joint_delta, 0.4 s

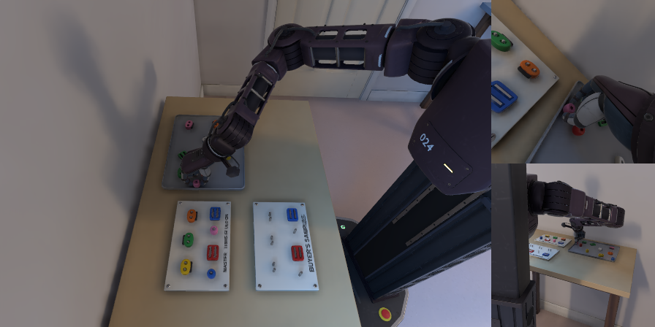R joints 68 47 -91 98 35 -62 76, 556 -189 19, 0 0 -100, 99 -15 0, 8, tips 13 25 104, 13 55 105, 5 36 62, -8 34 56, -18 33 50. Torso joints 649. Base. Camera 555 218 622, -18 -58 -79, -97 23 5

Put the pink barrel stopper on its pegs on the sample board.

R507504503509507492497492t501507498i501492498m500500499r500500499l500500499 B500500500
